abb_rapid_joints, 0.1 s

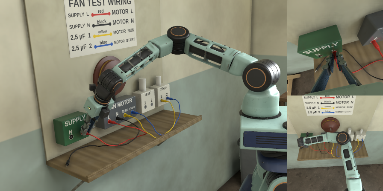R joints 23 68 68 91 -106 70 98, 706 95 108, 54 -25 -80, -42 -91 0, 11. Torso joints 405. Camera 96 1273 588, 28 -92 -26, -96 -28 -5
MoveAbsJ [22.9,67.9,67.8,90.5,-106.0,69.8,98.0], vmax, fine, tool0;
g_MoveTo 11.4;
Set_torso [404.6];

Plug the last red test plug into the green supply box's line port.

MoveAbsJ [22.8,67.8,67.7,90.5,-105.8,70.1,98.4], vmax, fine, tool0;
g_MoveTo 22.6;
